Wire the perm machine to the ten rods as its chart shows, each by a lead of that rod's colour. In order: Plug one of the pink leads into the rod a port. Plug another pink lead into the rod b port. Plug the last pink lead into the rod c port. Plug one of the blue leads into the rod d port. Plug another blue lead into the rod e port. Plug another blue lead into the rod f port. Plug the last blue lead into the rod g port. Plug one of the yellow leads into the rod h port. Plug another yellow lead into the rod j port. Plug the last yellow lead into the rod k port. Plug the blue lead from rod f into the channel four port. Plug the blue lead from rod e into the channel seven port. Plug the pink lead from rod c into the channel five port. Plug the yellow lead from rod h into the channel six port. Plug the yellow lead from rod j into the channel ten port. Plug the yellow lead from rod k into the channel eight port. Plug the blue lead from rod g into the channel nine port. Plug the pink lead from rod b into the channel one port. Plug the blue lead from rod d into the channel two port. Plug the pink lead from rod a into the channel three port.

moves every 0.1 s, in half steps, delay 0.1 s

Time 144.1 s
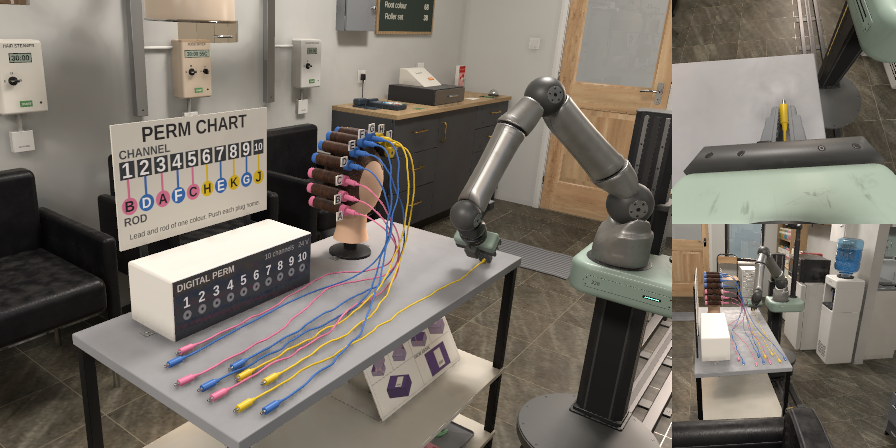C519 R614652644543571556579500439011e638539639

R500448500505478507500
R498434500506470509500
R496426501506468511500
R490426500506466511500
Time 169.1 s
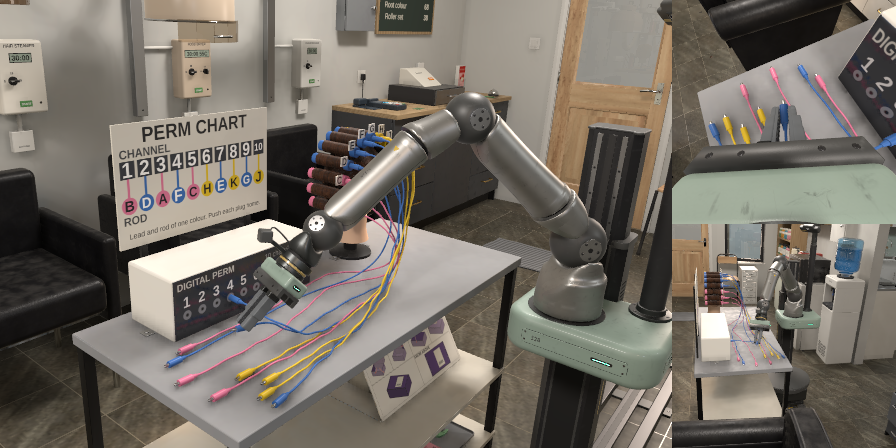C519 R466635508436571469457501590011e574539550

R528502564502536500500
R530500564500536500500
R532500563500536500500
R532502563502536500500
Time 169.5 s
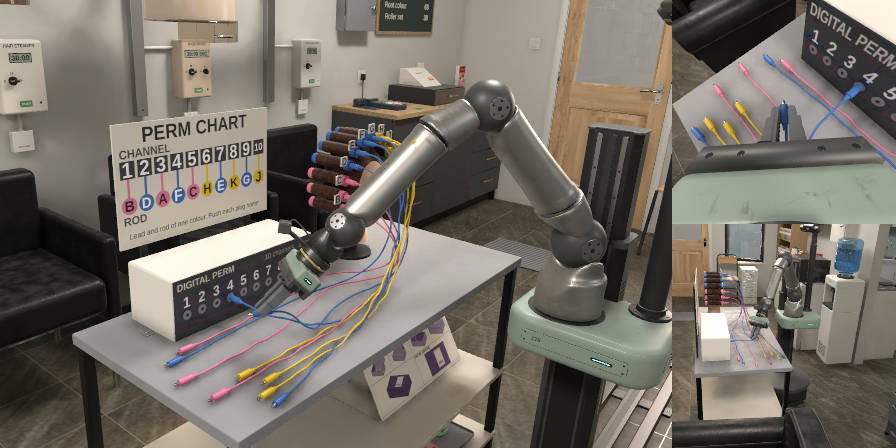C519 R473635523430571488484501599011e581533546

R532502563502536500500
R530500564500536500500
R532500563500536500500e526494453
R532502561502536500500e522498455
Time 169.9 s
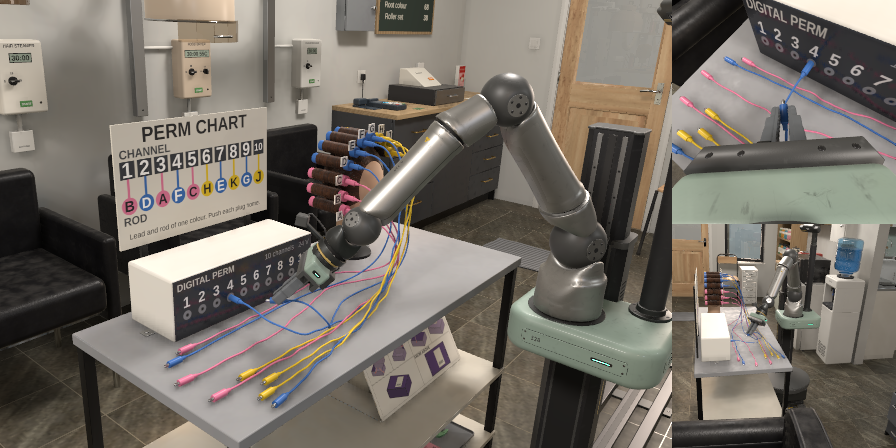C519 R480635537429571507511501599011e587531537

R532502561502536500500
R530504564500536500500
R519506560500536500500
R506512556502536498500
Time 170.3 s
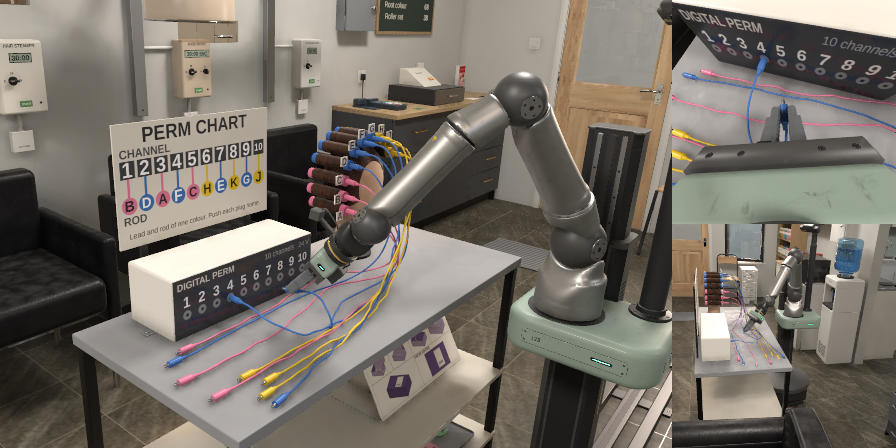C519 R486635550434570526538501593011e589530535

R488522547502534498500
R477526539500532500500
R476522527500524500500
R481516518500516500500
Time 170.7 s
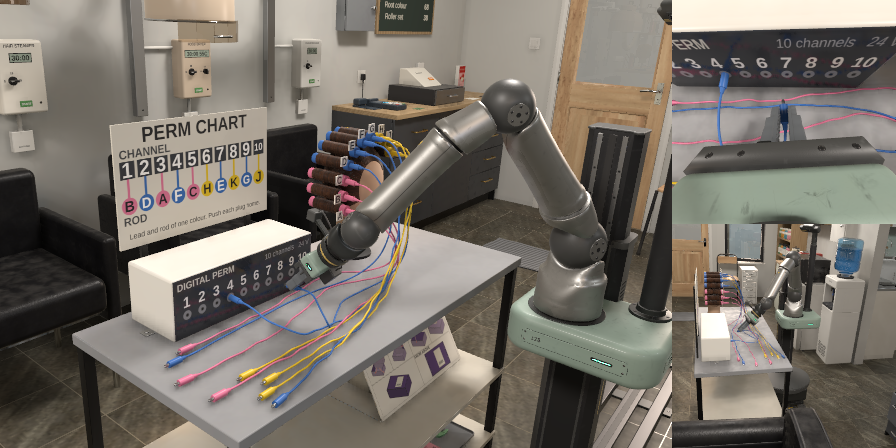C519 R483640560444571542560500580011e581536535

hold
R496502503
hold
hold
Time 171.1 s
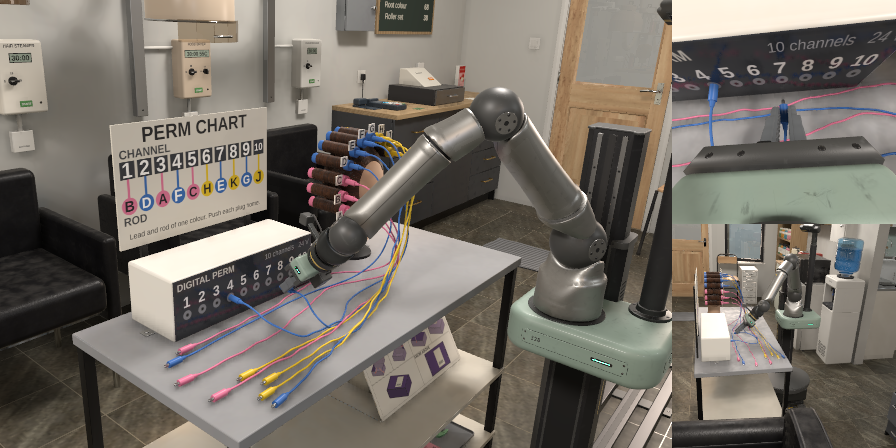C519 R481641562446571545564500577011e579538535

R490500510
R477500518500502500500
R471500522
R475500521
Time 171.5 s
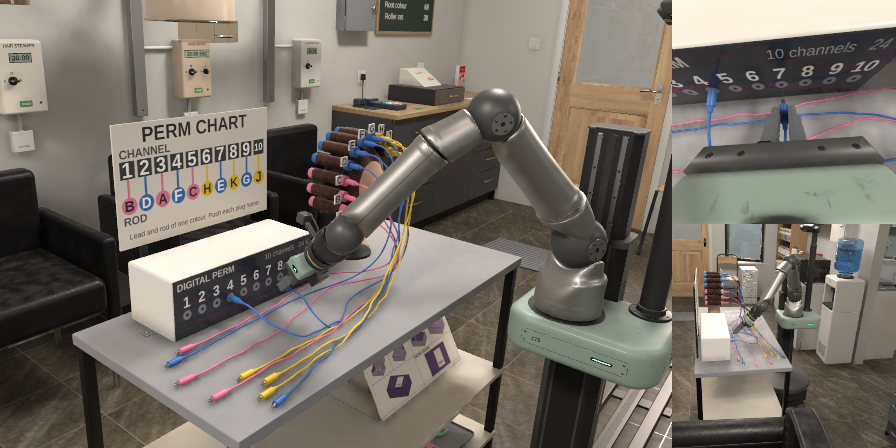C519 R478641565446571545564500577011e577539537

R481500516
R484500513
R488498510
R488500510
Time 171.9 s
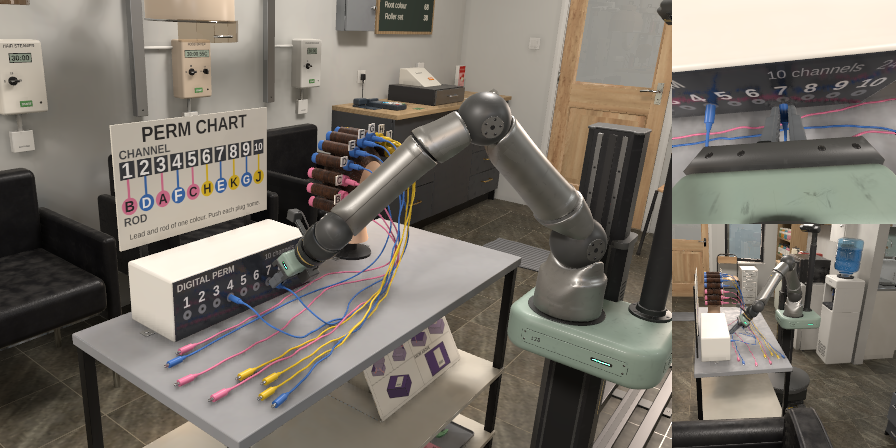C519 R474641568446571545564500577012e575541539

R484500513
R482500515
R482500515
R492500510
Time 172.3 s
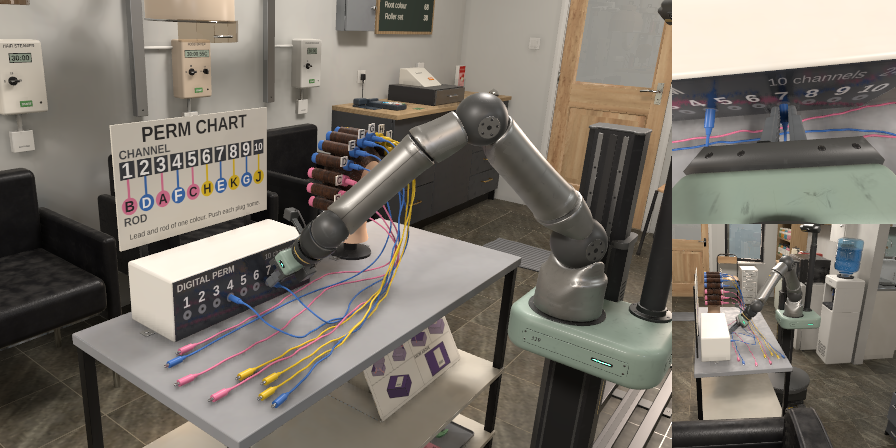C519 R473641569447572545564500577012e573541541

R497498505
R502498500503500504500
R504498499
hold
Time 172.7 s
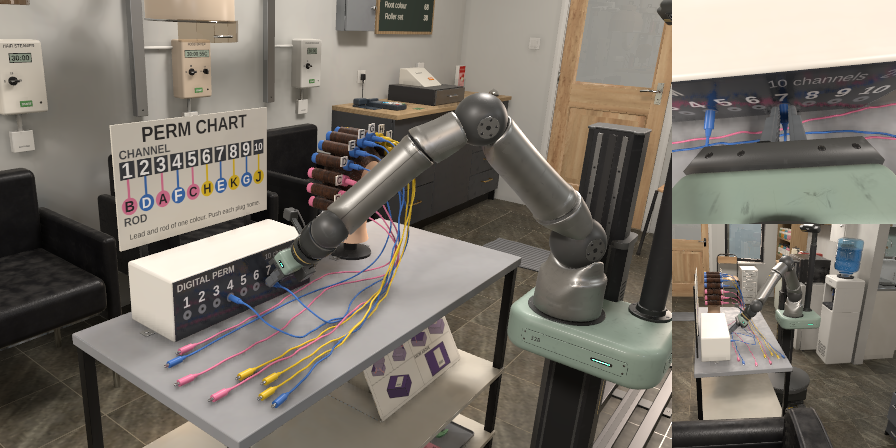C519 R473641569446571545564500577012e574541539

hold
R504498499500500500510
hold
hold
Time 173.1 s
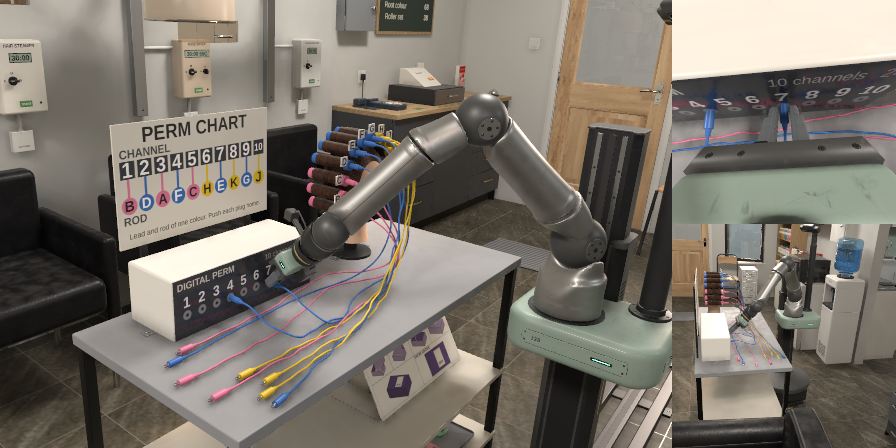C519 R473641569445571545564500577022e574541539

hold
R505492495
R516478485
R531464472500496500500
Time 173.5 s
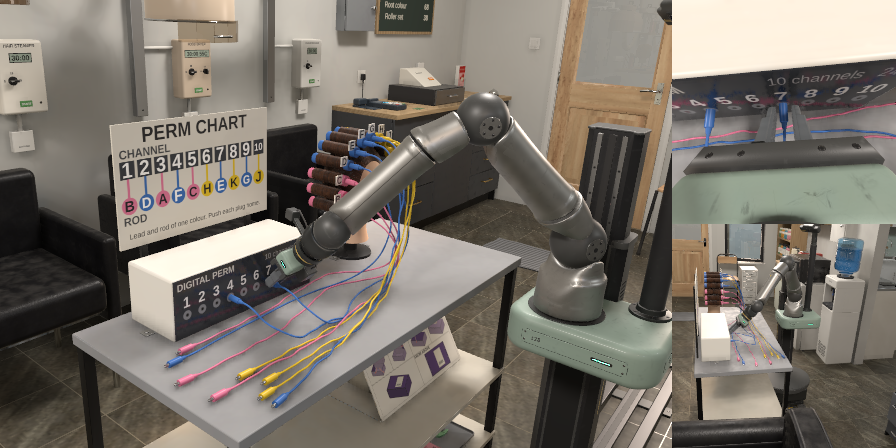C519 R474640568445571545564500577022e576539539

R547454459500490500500
R541460448500480500500
R519480440500470500500
R498498433500466498500
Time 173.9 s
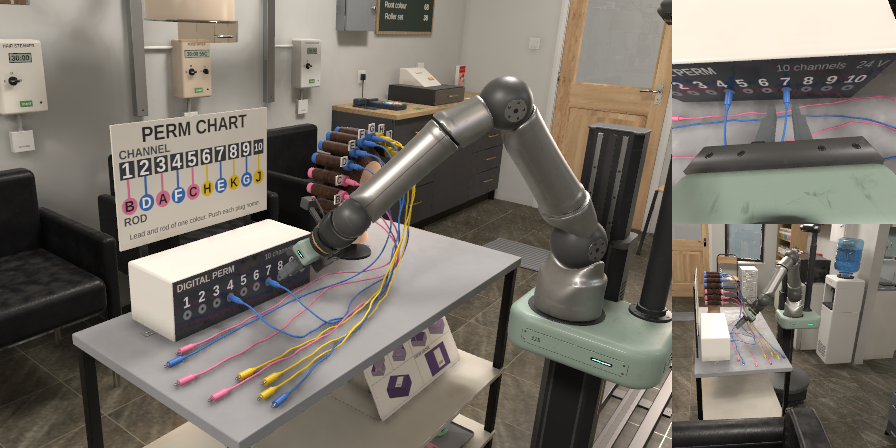C519 R482631558440570539554500584022e587531538

R487502429500464498500
R481500428500462500500
R480502426500462500500
R482502426500462500500
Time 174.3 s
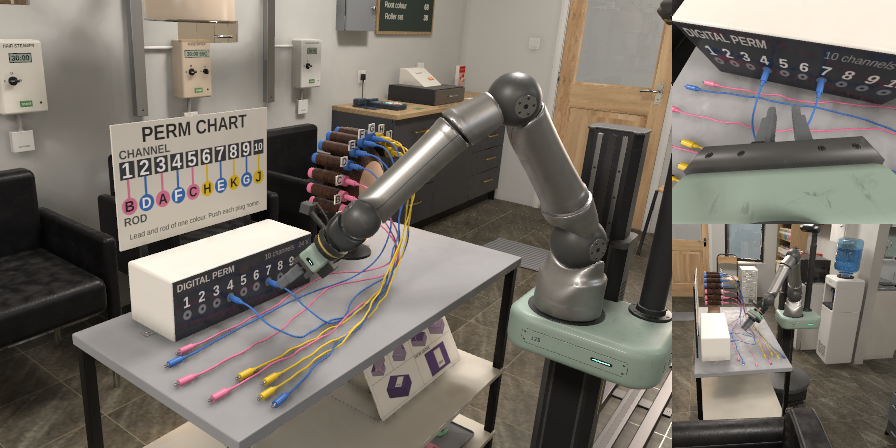C519 R479631542432571521529500596022e587531537

R483502428500462500500
R482502426500462500500
R482502426500462500500
R483500428498462500500e492512479
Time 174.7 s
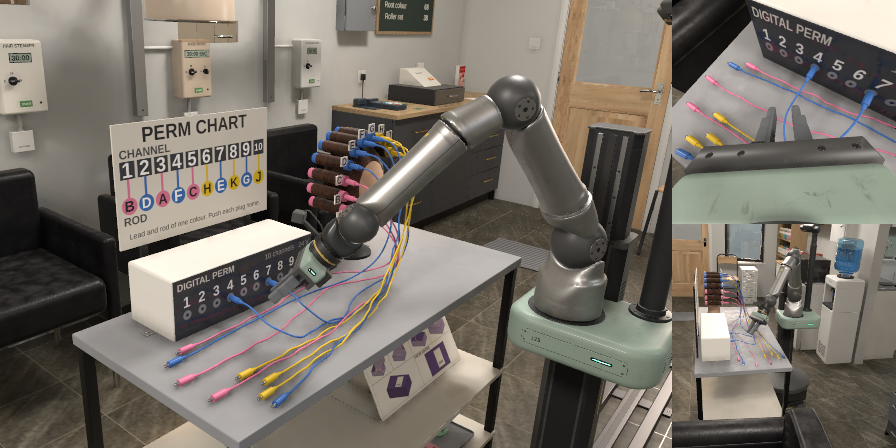C519 R476632526429571501500499600022e586533535

R483500428498462500500e491516471
R484502424500462500500
R483500428500462500500
R483500428500462500500
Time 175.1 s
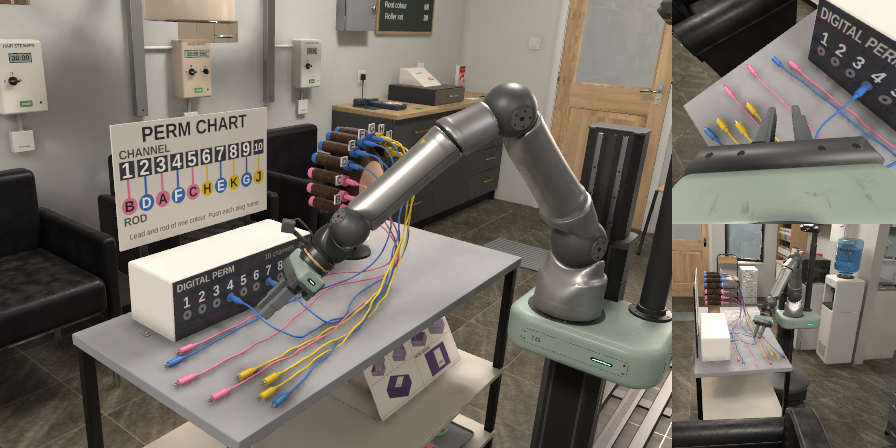C519 R472632510432571480471500596022e583537531

R482500426500462500500
R483502428500462500500
R485506432498462500500
R488516445498464500500
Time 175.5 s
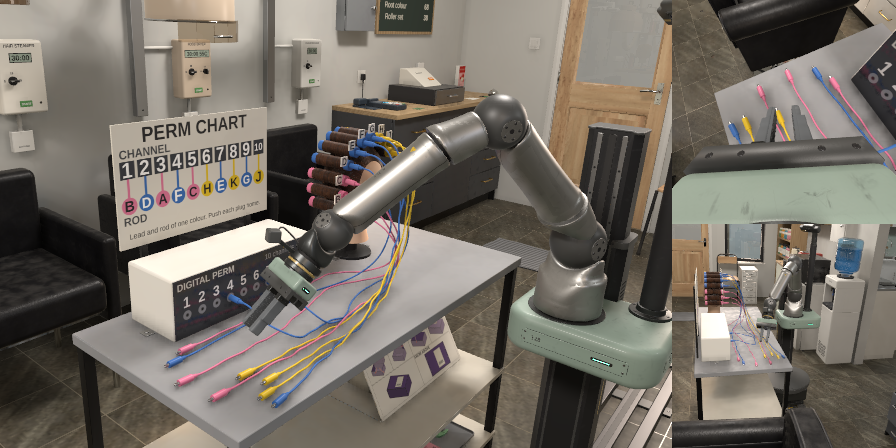C519 R468633493441571462445499583022e577543528

R491530463498466500500
R496536478500470500500
R498532490500478500500
R501522496498486500500
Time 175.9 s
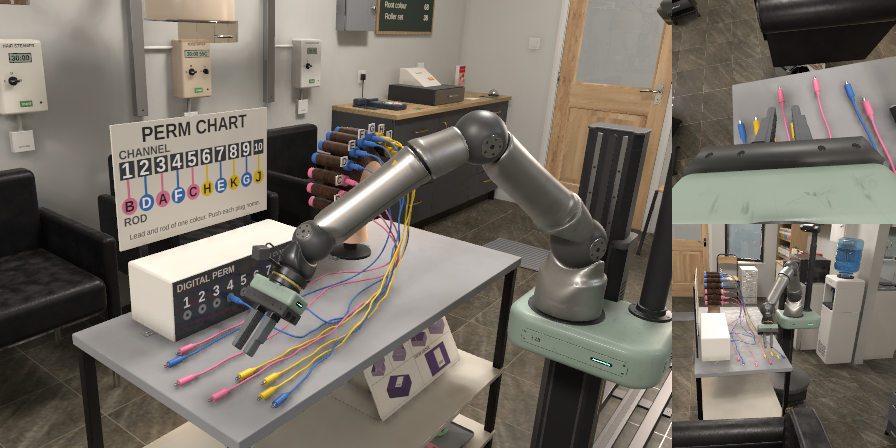C519 R467639486452571449426500568022e570550530

hold
hold
R500500500
hold
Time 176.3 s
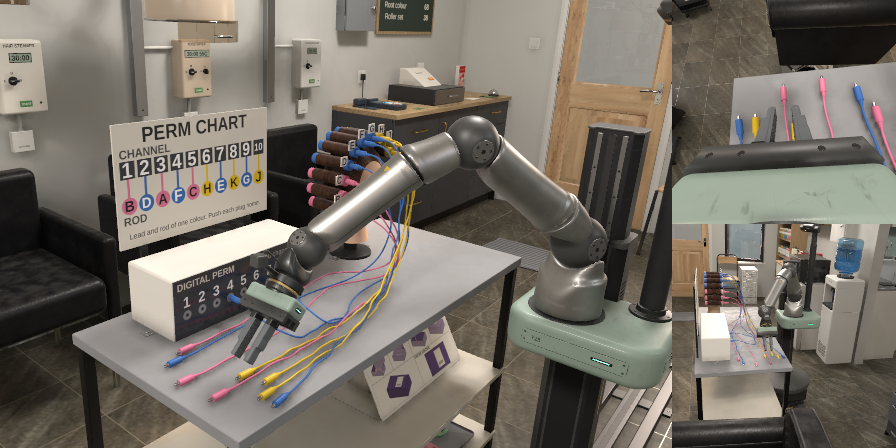C519 R467641486454571446424500565022e568550531

hold
R490508490
R482516477
R473522466
